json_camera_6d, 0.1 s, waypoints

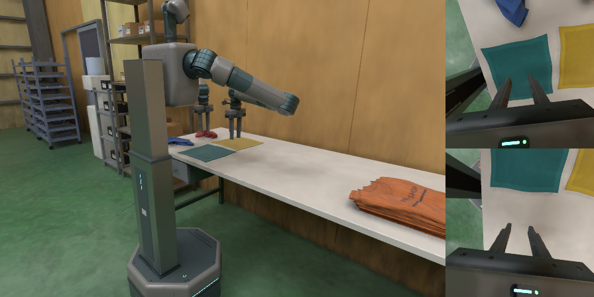R 74 -71 1568, 0 96 29, 74 -19 65, 47. L -123 -127 1757, 1 96 30, 73 -21 65, 46. Base. Camera 1356, -1 -96 -30
{"right": {"position": [0.074, -0.071, 1.568], "rotation": [-0.677, -0.213, 0.705, 0.736, -0.193, 0.649], "gripper": 0.047}, "left": {"position": [-0.123, -0.127, 1.757], "rotation": [-0.679, -0.209, 0.703, 0.734, -0.210, 0.646], "gripper": 0.046}, "base": [0.000, 0.000, 0.000]}

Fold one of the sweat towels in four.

{"right": {"position": [0.075, -0.070, 1.567], "rotation": [-0.682, -0.207, 0.701, 0.731, -0.194, 0.654], "gripper": 0.047}, "left": {"position": [-0.122, -0.127, 1.757], "rotation": [-0.683, -0.209, 0.700, 0.730, -0.214, 0.649], "gripper": 0.046}, "base": [0.003, 0.061, -0.001]}
